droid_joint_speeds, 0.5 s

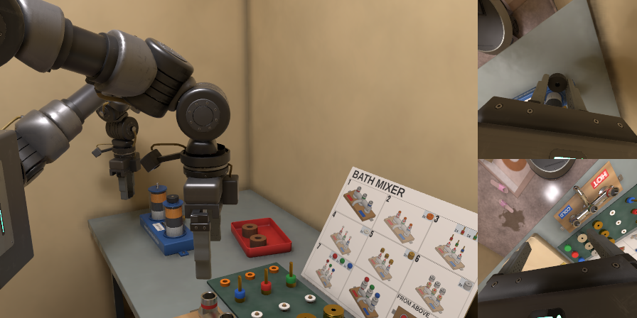R joints 144 -4 -139 90 -36 54 -173, 525 -49 296, 0 0 -100, 0 100 0, 110. L joints 133 40 95 107 48 21 105, 167 705 111, 0 0 -100, 21 98 0, 33. Torso joints 711. Base. Camera 623 -707 623, -7 96 -27, 100 7 -2

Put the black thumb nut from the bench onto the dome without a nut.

[0.00, 0.00, 0.00, 0.00, 0.00, 0.00, 0.00, 0.00, 0.16, -0.29, 0.11, -0.12, -0.09, 0.33, 0.99, 0.75, 0.000, 0.000, 0.000, 0.000]
